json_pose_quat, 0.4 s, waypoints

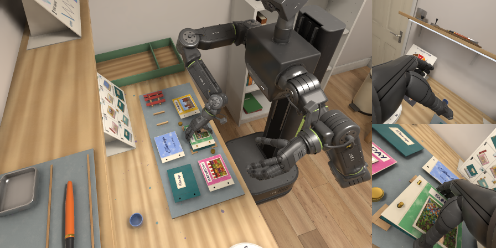R 428 78 26, 1 6 -100, 100 1 1, 81, tips 13 -19 98, 18 96 101, 3 94 103, -11 95 100, -24 87 86. L 397 455 410, 72 -56 -41, -64 -76 -8, 81, tips 13 10 103, 18 -89 104, 3 -90 105, -11 -90 102, -24 -88 86. Base. Camera 626 745 946, -13 -63 -76, -95 29 -7
{"right": {"position": [0.428, 0.078, 0.026], "rotation": [0.018, -0.702, -0.712, -0.027], "gripper": 0.081, "thumb": [0.013, -0.019, 0.098], "index": [0.018, 0.096, 0.101], "middle": [0.003, 0.094, 0.103], "ring": [-0.011, 0.095, 0.100], "little": [-0.024, 0.087, 0.086]}, "left": {"position": [0.397, 0.455, 0.410], "rotation": [0.153, 0.782, -0.308, 0.520], "gripper": 0.081, "thumb": [0.013, 0.010, 0.103], "index": [0.018, -0.089, 0.104], "middle": [0.003, -0.090, 0.105], "ring": [-0.011, -0.090, 0.102], "little": [-0.024, -0.088, 0.086]}, "base": [0.000, 0.000, 0.000]}

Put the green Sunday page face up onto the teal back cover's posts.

{"right": {"position": [0.429, 0.077, 0.019], "rotation": [0.018, -0.702, -0.712, -0.026], "thumb": [0.012, -0.018, 0.098], "index": [0.018, 0.092, 0.102], "middle": [0.004, 0.092, 0.103], "ring": [-0.011, 0.092, 0.101]}}
